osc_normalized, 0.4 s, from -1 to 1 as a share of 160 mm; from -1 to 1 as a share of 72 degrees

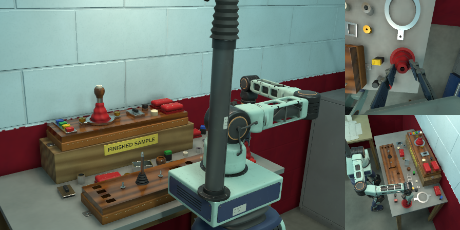R 366 -436 76, 0 0 -100, 35 -94 0, 45. Base. Camera -784 778 751, 77 -55 -32, -57 -82 3

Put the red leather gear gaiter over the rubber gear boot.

[-0.014, 0.198, 0.384, 0.000, 0.000, 0.000, 0.41, 0.000, 0.000, 0.000]
